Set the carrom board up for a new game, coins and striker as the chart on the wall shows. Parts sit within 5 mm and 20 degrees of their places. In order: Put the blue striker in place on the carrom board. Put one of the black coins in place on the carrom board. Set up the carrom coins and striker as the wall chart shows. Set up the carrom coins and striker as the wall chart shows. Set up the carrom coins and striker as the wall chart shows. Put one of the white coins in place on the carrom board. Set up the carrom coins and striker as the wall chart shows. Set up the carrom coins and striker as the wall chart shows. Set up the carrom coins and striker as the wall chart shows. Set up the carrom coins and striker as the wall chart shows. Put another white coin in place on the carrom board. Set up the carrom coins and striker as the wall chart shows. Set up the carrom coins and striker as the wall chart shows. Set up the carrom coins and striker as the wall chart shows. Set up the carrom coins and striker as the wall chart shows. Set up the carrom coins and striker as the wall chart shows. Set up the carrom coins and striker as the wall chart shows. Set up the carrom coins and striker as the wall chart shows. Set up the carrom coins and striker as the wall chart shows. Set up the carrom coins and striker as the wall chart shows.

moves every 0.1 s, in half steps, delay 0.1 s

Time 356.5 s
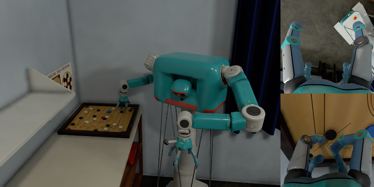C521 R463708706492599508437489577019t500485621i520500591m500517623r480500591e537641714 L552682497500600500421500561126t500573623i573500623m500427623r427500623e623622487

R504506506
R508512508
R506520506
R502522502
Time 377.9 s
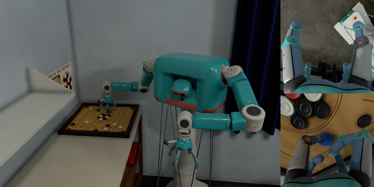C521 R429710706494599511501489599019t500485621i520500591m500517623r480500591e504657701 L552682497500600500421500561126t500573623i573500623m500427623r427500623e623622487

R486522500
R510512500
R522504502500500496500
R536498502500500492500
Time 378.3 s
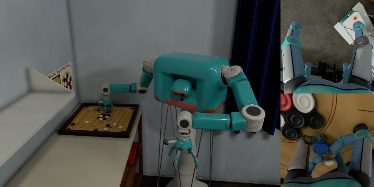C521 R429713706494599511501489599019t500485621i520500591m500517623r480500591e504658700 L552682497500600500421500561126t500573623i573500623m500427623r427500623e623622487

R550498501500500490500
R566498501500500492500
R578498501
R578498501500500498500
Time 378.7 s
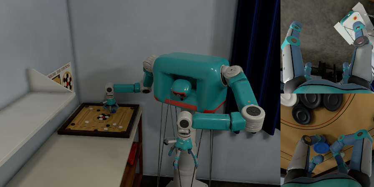C521 R443713706499599511500489599019t500485621i520500591m500517623r480500591e515658701 L552682497500600500421500561126t500573623i573500623m500427623r427500623e623622487

R570498501
R560498501
R552498501
R544498499
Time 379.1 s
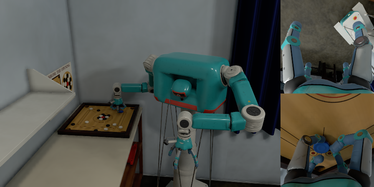C521 R455713706499599511500489599019t500485621i520500591m500517623r480500591e526658702 L552682497500600500421500561126t500573623i573500623m500427623r427500623e623622487

R536500500
R524500500
R514498502
R508498502
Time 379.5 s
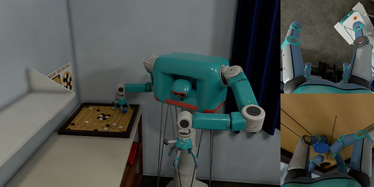C521 R462713706499599511500489599019t500485621i520500591m500517623r480500591e533657701 L552682497500600500421500561126t500573623i573500623m500427623r427500623e623622487

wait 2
R500498500
R500496500
R498486500
R496476502500498500500
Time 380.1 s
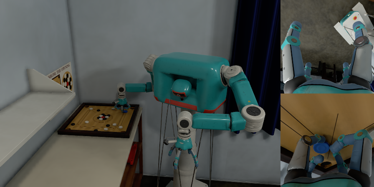C521 R462713706500599511500489599019t500485621i520500591m500517623r480500591e534657701 L552682497500600500421500561126t500573623i573500623m500427623r427500623e623622487

R488474508500484500500
R482480516500468500500
R474488524500454500500e480468536
R468496528500444500500
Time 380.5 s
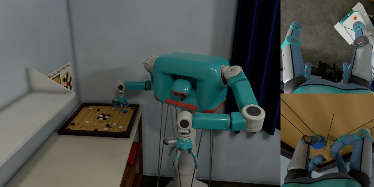C521 R460708707498599511488489599019t500485621i520500591m500517623r480500591e532654705 L552682497500600500421500561126t500573623i573500623m500427623r427500623e623622487

R464498532500440500500
R464498530500438498500
R466498530504438494500
R464498530508440492500
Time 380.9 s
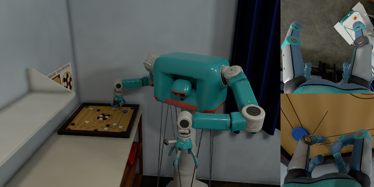C521 R453708714495599509448489585019t500485621i520500591m500517623r480500591e527647712 L552682497500600500421500561126t500573623i573500623m500427623r427500623e623622487

R464498530512440490500
R466498528514440490500
R472498524516450492500
R478498520514462494500
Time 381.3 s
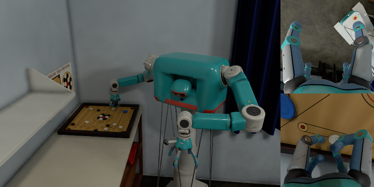C521 R445708720497599515415489552019t500485621i520500591m500517623r480500591e517640717 L552682497500600500421500561126t500573623i573500623m500427623r427500623e623622487

R488496510508478496500
hold
R500498500
hold
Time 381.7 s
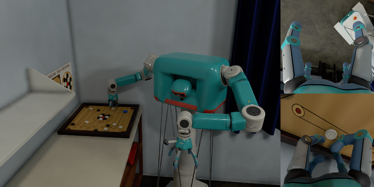C521 R442708723497598521407489535019t500485621i520500591m500517623r480500591e513637718 L552682497500600500421500561126t500573623i573500623m500427623r427500623e623622487

R500500502502500500500
R502504506504500498500
R504512510506500498500
R504520510506500498500
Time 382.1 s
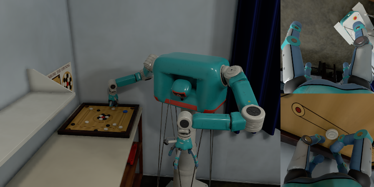C521 R442710724498597524407489534019t500485621i520500591m500517623r480500591e512638718 L552682497500600500421500561126t500573623i573500623m500427623r427500623e623622487

R502522504502500500500
R496514490492500502500
R492504478484500506500
R485498460476500510500t500500499
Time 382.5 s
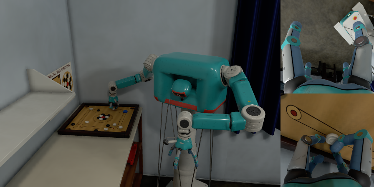C521 R442713723497598521407490535019t500485621i520500591m500517623r480500591e512639717 L552682497500600500421500561126t500573623i573500623m500427623r427500623e623622487

R479498442470500512500t500501496
R471498428478500508500t500502496
R469496420490500504500t500500499
R471496426t500500501
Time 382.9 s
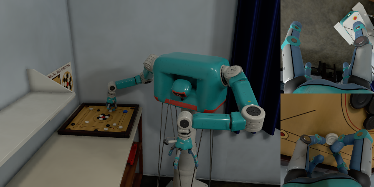C521 R436713708490599504408489537017t500486618i520500591m500517623r480500591e511644714 L552682497500600500421500561126t500573623i573500623m500427623r427500623e623622487

R477498440t500501500
R483498462
R490498476
R496498488
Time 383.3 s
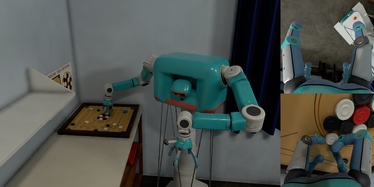C521 R432713698490599504408489537017t500487618i520500591m500517623r480500591e507646711 L552682497500600500421500561126t500573623i573500623m500427623r427500623e623622487

hold
Rt500500501
Rt500499501
R500496502t500499501
R502486502t500499501
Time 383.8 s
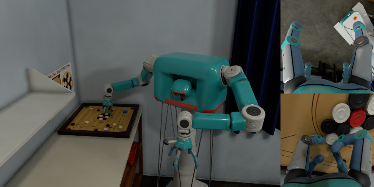C521 R432713698490599504408489537017t500487619i520500591m500517623r480500591e506647711 L552682497500600500421500561126t500573623i573500623m500427623r427500623e623622487

R498474506t500499501
R480474524500494500500t500499501
R457480543504486498500t500499501
R431488559508478498500t500499501
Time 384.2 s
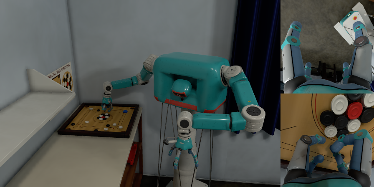C521 R429709701490599504406489534018t500486620i520500591m500517623r480500591e505645712 L553682497500600500421500561126t500573623i573500623m500427623r427500623e623622487

R419494569512474498500t500499501
R429498565514476498500
R445498551514482498500
R470496528508490498500
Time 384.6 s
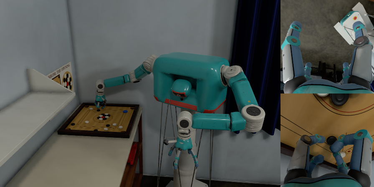C521 R412708716491599512402489514019t500485621i520500591m500517623r480500591e487639709 L552682497500600500421500561126t500573623i573500623m500427623r427500623e623622487

R490496510
hold
hold
R502506506502500502500
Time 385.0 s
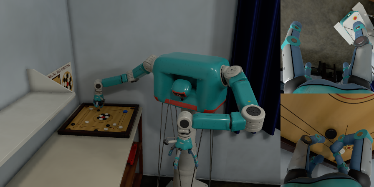C521 R411708717491599513401490513019t500485621i520500591m500517623r480500591e485638709 L552682497500600500421500561126t500573623i573500623m500427623r427500623e623622487

R504514510
R504522508
R500522502
R498514492
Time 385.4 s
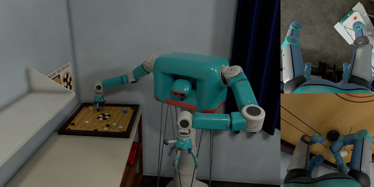C521 R411712719491599514401489513019t500485621i520500591m500517623r480500591e486639708 L552682497500600500421500561126t500573623i573500623m500427623r427500623e623622487

R498504482500498500500
R496498466498492500500
R493496452498484500500
R495496438500476500500
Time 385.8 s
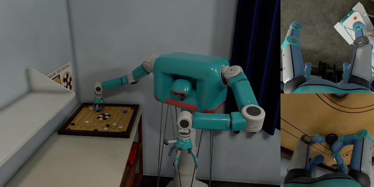C521 R410713712490599513401489507019t500485621i520500591m500517623r480500591e485641706 L552682497500600500421500561126t500573623i573500623m500427623r427500623e623622487

R497498426500468500500
R499498426500464500500
R503498434500462500500
R507498446498462500500
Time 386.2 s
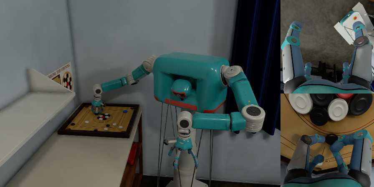C521 R410713698487599511402489485019t500485621i520500591m500517623r480500591e485642705 L552683497500600500421500561126t500573623i573500623m500427623r427500623e623622487

R509498458498466498500
R508498472500474498500
R504498482500482500500
R502498492
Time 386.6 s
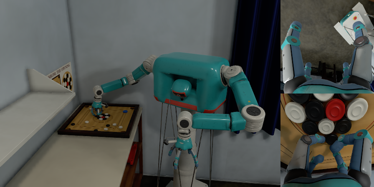C521 R411713689486599507408489462019t500485621i520500591m500517623r480500591e485642706 L552683497500600500421500561126t500573623i573500623m500427623r427500623e623622487

hold
hold
hold
R500486502
R498474508500498500500
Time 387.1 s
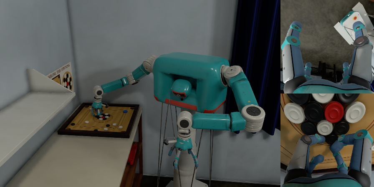C521 R411713689486599507408489461019t500485621i520500591m500517623r480500591e485642706 L552683497500600500421500561126t500573623i573500623m500427623r427500623e623622487

R484474528506490504500
R471480552514482508500
R459490579522472512500
R449496595526466516500
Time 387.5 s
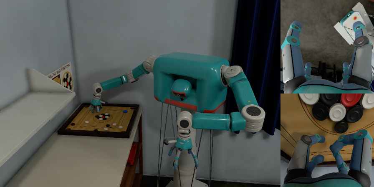C521 R406709697481597512413489452019t500485621i520500591m500517623r480500591e484638708 L552682497500600500421500561126t500573623i573500623m500427623r427500623e623622487

R445498603520464514500
R445498603514464512500
R453498587510468508500
R465498568506476506500
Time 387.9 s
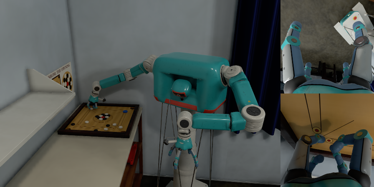C521 R394709721467593518432490427019t500485621i520500591m500517623r480500591e479634707 L552682497500600500421500561126t500573623i573500623m500427623r427500623e623622487

R480498536502486504500
R494498512
hold
hold
R494506506
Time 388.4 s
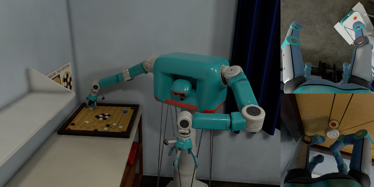C521 R391709725465592517437490423019t500485621i520500591m500517623r480500591e476634705 L552682497500600500421500561126t500573623i573500623m500427623r427500623e623622487

R490512508
R492518504
R500522500
R510514494500502500500
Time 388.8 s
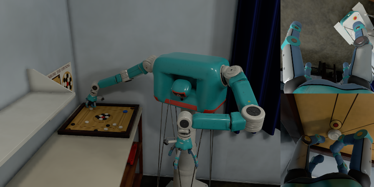C521 R389711726465592517437490423019t500485621i520500591m500517623r480500591e474635702 L552683497500600500421500561126t500573623i573500623m500427623r427500623e623622487

R520504484500504500500
R534498472500510498500
R547498457496518496500
R559498441492526492500
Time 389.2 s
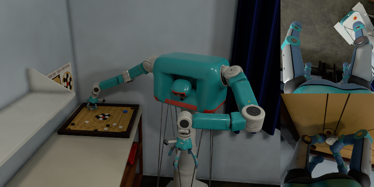C521 R393713723466592518434490426019t500485621i520500591m500517623r480500591e478636705 L552682497500600500421500561126t500573623i573500623m500427623r427500623e623622487

R563496429488532490500
R559496425482534488500t500501499
R551496429478532486500t500501500
R539498439480528488500t500500501
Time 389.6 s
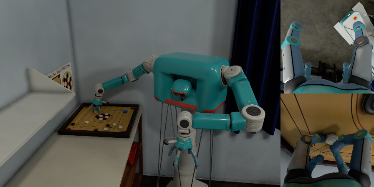C521 R406713708476596516419489443019t500485621i520500591m500517623r480500591e486637710 L552682497500600500421500561126t500573623i573500623m500427623r427500623e623622487

R529498452484522490500t500499500
R520498464490514494500t500499500
R512498478494508496500
R506498490496504498500
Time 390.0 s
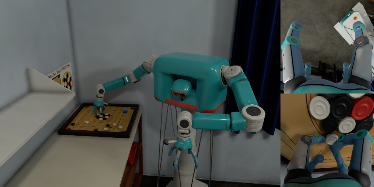C521 R413713697484598508410489459019t500485621i520500591m500517623r480500591e489640709 L552682497500600500421500561126t500573623i573500623m500427623r427500623e623622487

R500498496498502500500
R500498500
hold
R500496502
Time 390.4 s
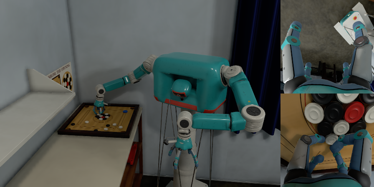C521 R414713696485599507409489461019t500484621i520500591m500517623r480500591e489640709 L552682497500600500421500561126t500573623i573500623m500427623r427500623e623622487

R500486502
R498476500500502500500
R490476484498516500500
R482480466496534498500
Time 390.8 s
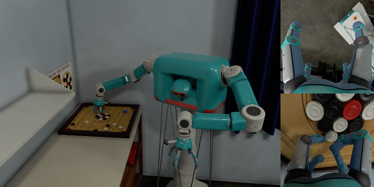C521 R414710695486599507408489463019t500484621i520500591m500517623r480500591e489639710 L552682497500600500421500561126t500573623i573500623m500427623r427500623e623622487

R471488446492550498500
R467494432488562498500
R465498426484568500500
R465498428484568502500
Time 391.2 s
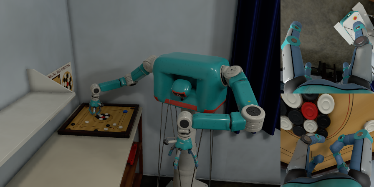C521 R406708681489599504401489509019t500484621i520500591m500517623r480500591e480645700 L552683497500600500421500561126t500573623i573500623m500427623r427500623e623622487

R467498430482568504500
R467496430482566506500
R471498440484556506500
R477498456488542506500
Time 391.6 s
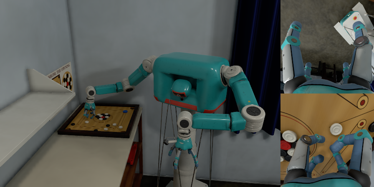C521 R399708666486599498416489554019t500484621i520500591m500517623r480500591e475651688 L552683497500600500421500561126t500573623i573500623m500427623r427500623e623622487

R490498476494524506500
R498498492
hold
hold
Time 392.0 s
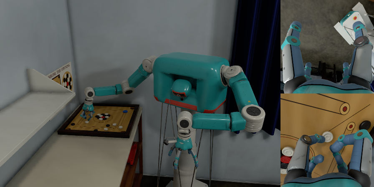C521 R397709663483598497423489563019t500484621i520500591m500517623r480500591e475653686 L552682497500600500421500561126t500573623i573500623m500427623r427500623e623622487

R486504482496500502500
R474512468494500504500
R480520474
R494522492
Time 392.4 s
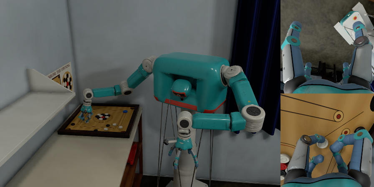C521 R394711658481598494423489563019t500484621i520500591m500517623r480500591e473653683 L552683497500600500421500561126t500573623i573500623m500427623r427500623e623622487

R506512508500500500500
R514502518502500498500
R522498528504500496500
R528498536504500496500
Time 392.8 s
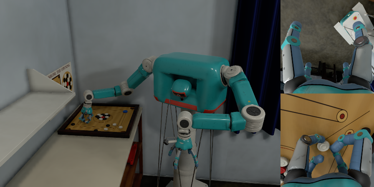C521 R396713661483598496423489563019t500484621i520500591m500517623r480500591e474654683 L552683497500600500421500561126t500573623i573500623m500427623r427500623e623622487

R537498546506500496500
R541498551506500496500
R537498548504500496500
R529498538504500496500
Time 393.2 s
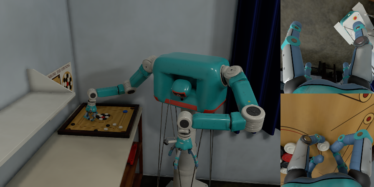C521 R404713671486599499423489563019t500484621i520500591m500517623r480500591e481654690 L552682497500600500421500561126t500573623i573500623m500427623r427500623e623622487

R520498526
R514498516
R508498508
hold
